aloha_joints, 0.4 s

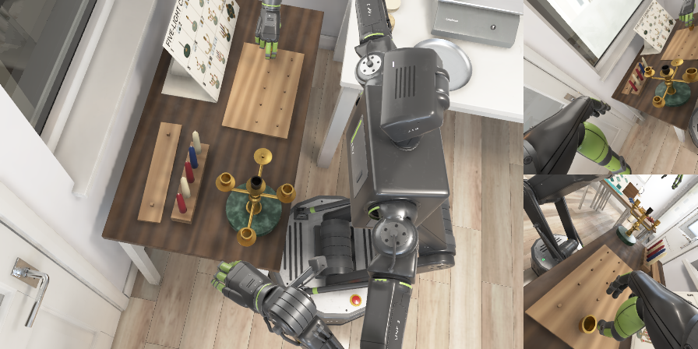R joints 54 92 -79 75 135 -79 -115, 294 -536 95, 1 1 -100, 8 100 1, 48, tips 15 15 124, 23 78 125, 6 78 125, -10 40 66, -21 39 60. L joints 71 79 -27 115 108 -94 0, 360 323 400, 0 0 -100, -76 64 0, 96, tips 15 12 123, 21 -106 124, 4 -106 125, -13 -107 122, -28 -104 102. Torso joints 406. Base. Camera 382 533 1448, -4 -41 -91, -100 -1 5
[1.235, 1.373, -0.469, 2.001, 1.878, -1.644, 0.007, 1.00, 0.015, 0.012, 0.123, 0.021, -0.106, 0.124, 0.004, -0.106, 0.125, -0.013, -0.107, 0.122, -0.028, -0.104, 0.102, 0.947, 1.607, -1.373, 1.307, 2.356, -1.387, -2.010, 0.50, 0.015, 0.015, 0.124, 0.023, 0.078, 0.125, 0.006, 0.078, 0.125, -0.010, 0.040, 0.066, -0.021, 0.039, 0.060, 0.406, 0.000, 0.000, 0.000]

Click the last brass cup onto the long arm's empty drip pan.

[1.235, 1.374, -0.469, 2.001, 1.878, -1.644, 0.007, 1.00, 0.015, 0.012, 0.123, 0.021, -0.106, 0.124, 0.004, -0.106, 0.125, -0.013, -0.107, 0.122, -0.028, -0.104, 0.102, 0.908, 1.557, -1.400, 1.148, 2.385, -1.427, -2.144, 0.51, 0.015, 0.015, 0.124, 0.023, 0.079, 0.125, 0.006, 0.079, 0.125, -0.010, 0.040, 0.065, -0.021, 0.039, 0.060, 0.406, 0.000, 0.000, 0.000]
